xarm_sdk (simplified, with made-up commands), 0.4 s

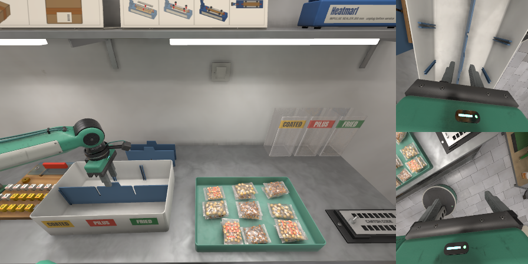R 338 -470 1129, 15 -1 -99, 0 -100 1, 110. L 417 454 957, 0 0 -100, -95 -32 0, 36. Base. Head 17 34. Camera 137 26 1439, 79 24 -57, 29 -96 0
right.set_servo_cartesian([337.6, -469.8, 1129.2, 179.6, -8.5, 0.3])
right.set_gripper_position(850)
left.set_servo_cartesian([416.6, 453.6, 957.0, -180.0, 0.1, -71.2])
left.set_gripper_position(277)
base.move(0.0, 0.0, 0.0)
head.move(17.1, 34.4)

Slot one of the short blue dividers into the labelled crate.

right.set_servo_cartesian([337.8, -470.0, 1129.0, 179.6, -8.5, 0.3])
left.set_servo_cartesian([482.9, 463.1, 988.2, -180.0, 0.1, -71.8])
base.move(0.0, -0.1, 0.0)
head.move(17.0, 34.4)
